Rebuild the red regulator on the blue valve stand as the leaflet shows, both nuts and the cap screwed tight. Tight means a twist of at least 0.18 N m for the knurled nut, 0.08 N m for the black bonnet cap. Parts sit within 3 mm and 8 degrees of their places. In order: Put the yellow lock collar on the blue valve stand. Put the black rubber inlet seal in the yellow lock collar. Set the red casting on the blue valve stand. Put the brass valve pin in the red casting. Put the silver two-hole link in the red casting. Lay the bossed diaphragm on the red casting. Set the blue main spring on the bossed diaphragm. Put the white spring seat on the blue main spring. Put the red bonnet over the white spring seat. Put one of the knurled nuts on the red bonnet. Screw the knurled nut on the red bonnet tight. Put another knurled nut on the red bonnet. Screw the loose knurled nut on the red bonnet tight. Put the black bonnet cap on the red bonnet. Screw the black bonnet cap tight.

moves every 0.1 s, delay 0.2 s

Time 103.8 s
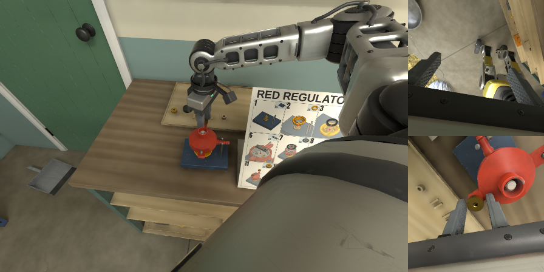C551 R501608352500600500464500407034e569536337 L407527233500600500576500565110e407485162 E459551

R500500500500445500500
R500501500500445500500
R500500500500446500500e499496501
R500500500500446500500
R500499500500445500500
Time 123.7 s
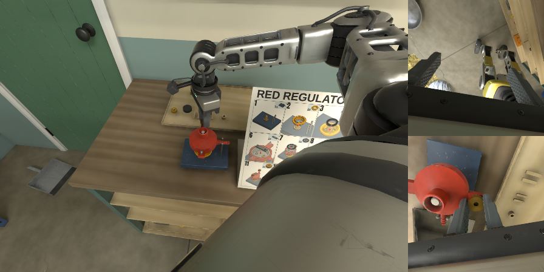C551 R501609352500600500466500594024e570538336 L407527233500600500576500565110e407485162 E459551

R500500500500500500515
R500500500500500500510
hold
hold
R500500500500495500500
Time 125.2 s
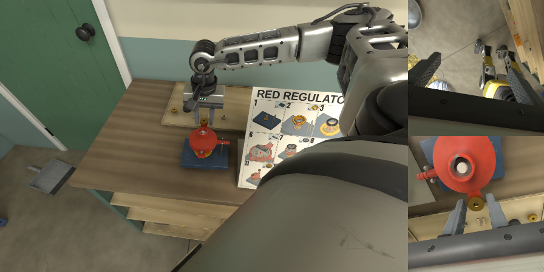C551 R501609352500600500400500501034e569537337 L407526233500600500576500565110e407484162 E459551

R500501500500445500500
R500500500500445500500
R500500500500445500500
R500500500500445500500
R500500500500446500500e501497500
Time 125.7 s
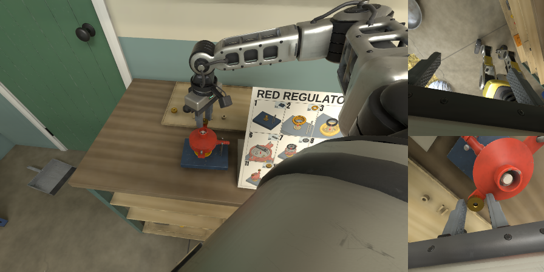C551 R501609352500600500446500416034e569536337 L407527233500600500576500565110e407485162 E459551

R500500500500446500500
R500500500500445500500
R500500500500445500500
R500500500500445500500
R500500500500445500500e499495501
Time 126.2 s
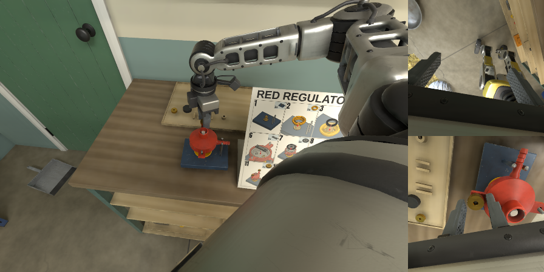C551 R501609352500600500552500414034e569535337 L407527233500600500576500565110e407485162 E459551

R500500500500445500500
R500500500500445500500
R500500500500445500500
R500500501500445500500
R500500501500445500500
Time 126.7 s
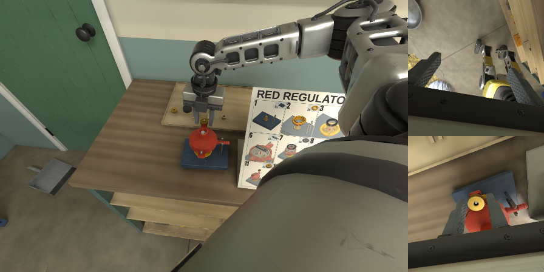C551 R501609352500600500599500489034e569534337 L407527233500600500576500565110e407485162 E459551

R500500500500449500500
R500500500500458500500
R500500500500471500500
R500500500500486500500
hold
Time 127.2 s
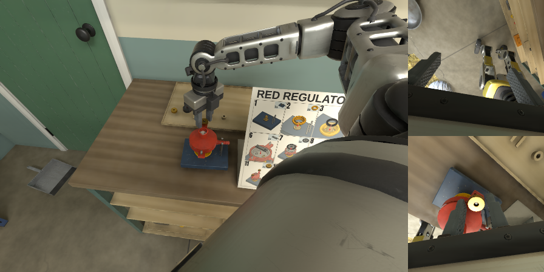C551 R501609352499600500568501573034e569534337 L407527233500600500576500565110e407485162 E459551

hold
R500500500501500500466
hold
hold
hold
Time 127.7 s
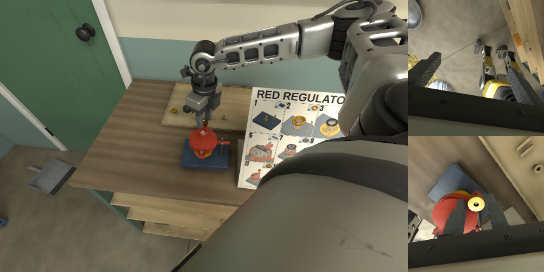C551 R501609352499600500559500581023e569534337 L407527233500600500576500565110e407485162 E459551

R500500500500501499500
R500500500500510499500e499496501
R500500500500522500500
R500500500500537500500
R500500500500548500500
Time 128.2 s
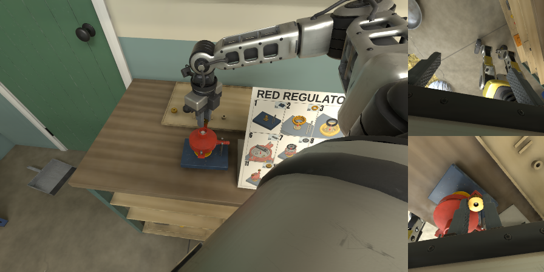C551 R501609352500600500566500575023e569534337 L407527233500600500576500565110e407485162 E459551

R500500500500553500500
R500500500500555501500
R500500500500555501500
R500500500500555500500e501498500
R500500499500555500500
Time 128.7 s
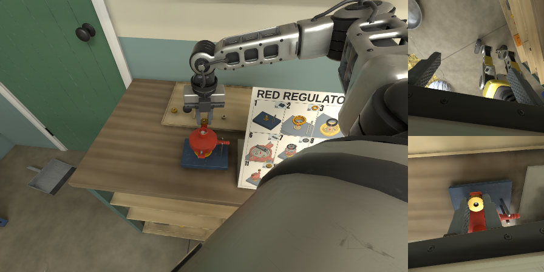C551 R501609352500600500600500494023e569535337 L407527233500600500576500565110e407485162 E459551

R499500499500555500500
R500500500499555500500
R500500500499555501500
R500500500500555501500
R500500499500555500500e500500500
